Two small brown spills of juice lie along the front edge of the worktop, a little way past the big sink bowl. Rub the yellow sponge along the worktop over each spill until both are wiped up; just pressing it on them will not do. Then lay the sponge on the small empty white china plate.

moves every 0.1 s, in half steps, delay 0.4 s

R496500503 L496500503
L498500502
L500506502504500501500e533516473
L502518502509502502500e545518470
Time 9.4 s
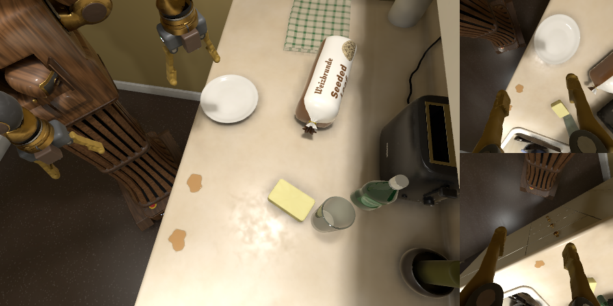C567 R399636307500600500585500553100e331553287 L471617355499600500585501553100e403526375

L504532499515504503500e561522467
L507548496521504504500e576528464
L512560491527506503500e590536463
L519572482529508500500e604546460
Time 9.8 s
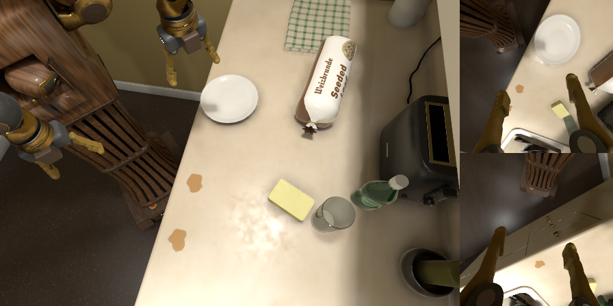C567 R399636307500600500585500553100e331553287 L471617355499600501585500553100e404526374

L527582472528510496500e616556460
L532592457523512491500e627566462
L537598441514512487500e634576464
L541600424503510483500e635588470
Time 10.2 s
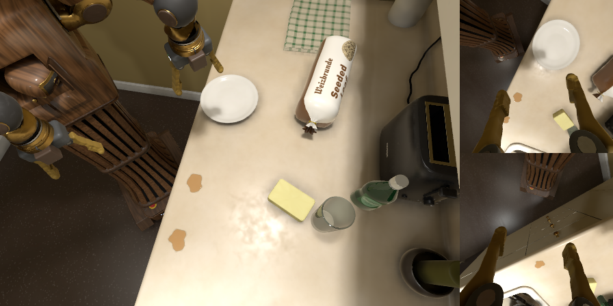C567 R399636307500600500585500553100e331553287 L473625353497599513586496551100e411527373

L546600407492506479500e634598476
L551594391479502476500e631608483
L555586382468494474500e627614492
L561572379458486476500e618618500
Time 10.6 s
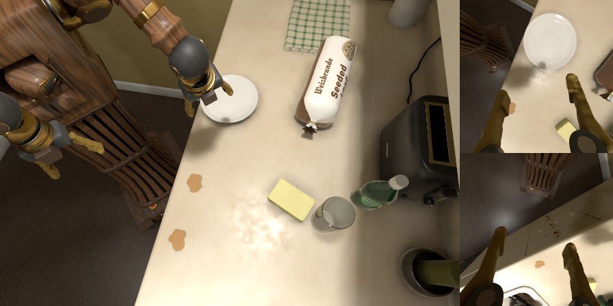C567 R399636307500600500585500553100e331553287 L478640346502597526589486544100e428534370

L567556382450480478500e608620506
L576540392447474478500e597618513
L583524407447468478500e584614519
L587510425447466480500e572606522
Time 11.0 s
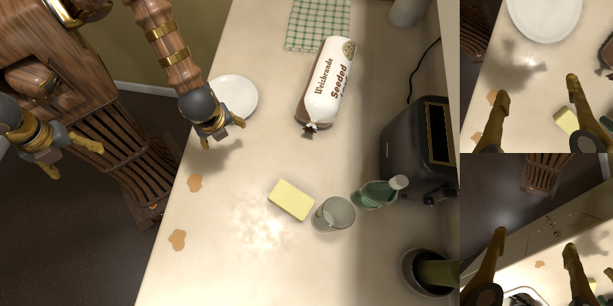C567 R399636307500600500585500553100e331553287 L486655328514598517587480545100e447546370

L589502445450464484500e559600520
L584494462456466487500e548590517
L575492478463470489500e537578511
L559490490471476490500e527566503
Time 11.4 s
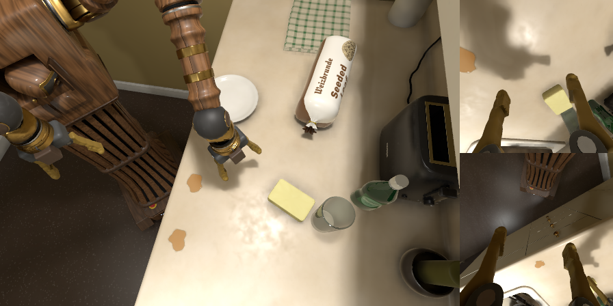C567 R399636307500600500585500553100e331553287 L498662311525597493578485561100e462560375

L540492498480484492500e517554492
L523492501
hold
L501496504
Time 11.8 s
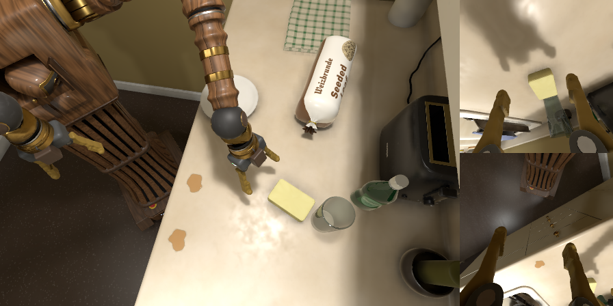C567 R399636307500600500585500553100e331553287 L512662304534591476564496576100e470571382

hold
hold
hold
hold
